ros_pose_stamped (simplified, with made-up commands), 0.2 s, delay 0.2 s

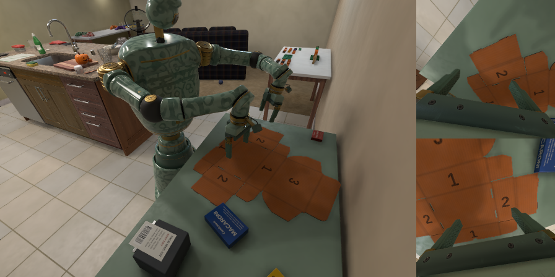R 564 5 136, 0 -1 -100, 16 -99 1, 110. L 468 328 115, -11 -19 -97, 88 -48 -1, 110. Base. Camera 960 -458 638, -63 50 -60, 65 76 -5
right_pose: {position: {x: 0.5636, y: 0.0049, z: 0.1356}, orientation: {x: 0.997, y: 0.080, z: -0.001, w: 0.003}}
right_gripper: {position: 0.1100}
left_pose: {position: {x: 0.4683, y: 0.3279, z: 0.1153}, orientation: {x: 0.854, y: 0.507, z: -0.099, w: 0.054}}
left_gripper: {position: 0.1100}
base: {forward: 0.0000, left: 0.0000, turn_left: 0.000}

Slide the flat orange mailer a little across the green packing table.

right_pose: {position: {x: 0.5636, y: 0.0049, z: 0.1361}, orientation: {x: 0.997, y: 0.080, z: 0.000, w: 0.002}}
left_pose: {position: {x: 0.5114, y: 0.2679, z: 0.1275}, orientation: {x: 0.976, y: 0.211, z: -0.032, w: 0.033}}
base: {forward: 0.0000, left: 0.0001, turn_left: 0.000}
